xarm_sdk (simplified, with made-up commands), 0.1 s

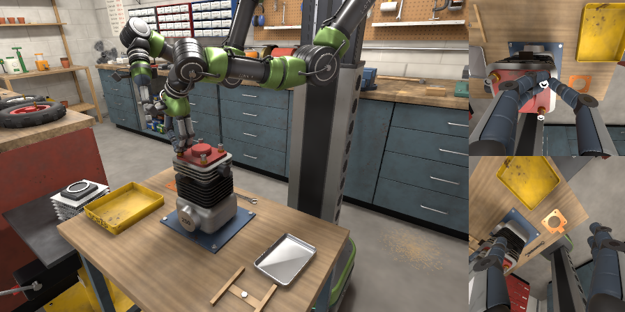R 535 -335 310, 0 0 -100, -59 -81 0, 126, tips 0 -75 146, 12 74 147, -12 74 147. L 587 -147 256, 6 0 -100, -7 -100 -1, 1, tips 0 10 145, 12 -5 145, -12 -11 147. Base. Camera 1027 395 549, -70 -56 -44, -61 79 -4
right.set_servo_cartesian([534.9, -335.3, 310.0, -180.0, 0.0, -36.1])
right.set_gripper_position(850)
right.move_thumb(0.0, -74.9, 145.6)
right.move_index(11.5, 73.7, 146.7)
right.move_middle(-11.5, 73.7, 146.7)
left.set_servo_cartesian([586.7, -146.9, 255.6, -179.5, -3.5, -4.3])
left.set_gripper_position(5)
left.move_thumb(0.0, 9.6, 145.1)
left.move_index(11.5, -5.3, 145.4)
left.move_middle(-11.5, -11.3, 147.0)
base.move(0.0, 0.0, 0.0)

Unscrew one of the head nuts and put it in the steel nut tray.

right.set_servo_cartesian([534.7, -334.8, 310.3, -180.0, -0.1, -36.1])
right.move_index(11.5, 73.6, 146.7)
right.move_middle(-11.5, 73.6, 146.8)
left.set_servo_cartesian([587.9, -145.8, 256.6, -179.9, -1.0, 32.7])
left.set_gripper_position(0)
left.move_thumb(0.0, -4.3, 138.3)
left.move_index(11.5, -0.3, 143.4)
left.move_middle(-11.5, 1.3, 142.1)
base.move(-0.1, 0.0, 0.0)
